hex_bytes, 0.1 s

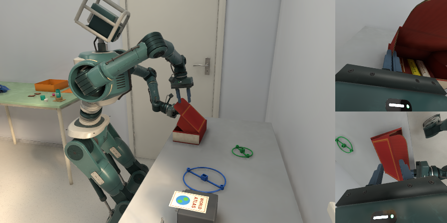R 86 397 1269, 15 99 -4, -92 15 36, 44. L 123 523 1394, 93 15 -33, -34 3 -94, 2. Base. Camera 611, 0 34 94, 100 1 0

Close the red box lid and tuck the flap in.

7E385785A7F38057F899F800800800800800800F69800800800
